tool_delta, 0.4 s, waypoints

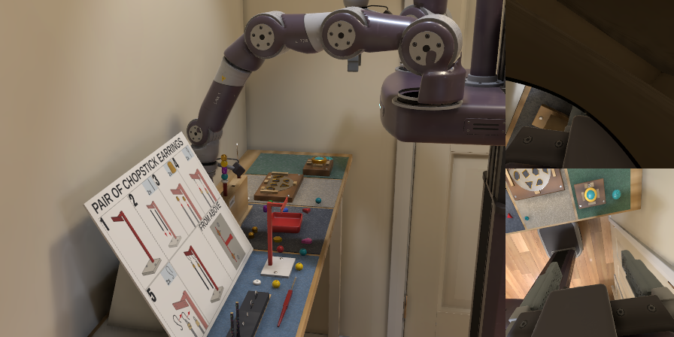R 277 261 1692, 1 100 0, 23 -1 97, 94. L -142 570 1328, -11 99 -1, -11 0 99, 11. Base. Camera 1389, -1 31 95, 100 2 0

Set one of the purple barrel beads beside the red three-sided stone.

R500500500 L504499460500500500489 B500500500
